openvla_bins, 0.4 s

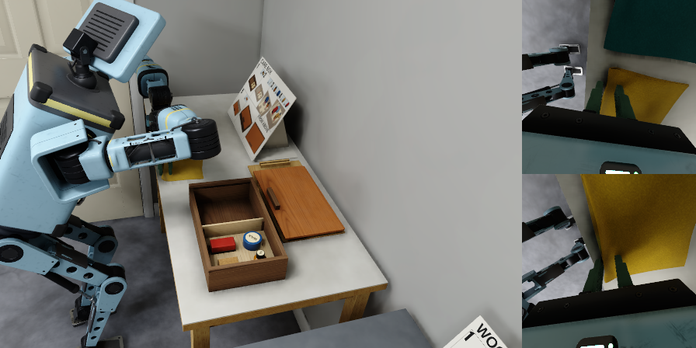R -344 -10 1534, -8 82 57, 97 -7 24, 22. L -386 -118 1679, -7 81 58, 97 -8 24, 22. Base. Camera 920, 7 -81 -58

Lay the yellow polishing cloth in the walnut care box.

113 121 118 128 128 128 51 113 120 119 128 128 128 51 128 128 128
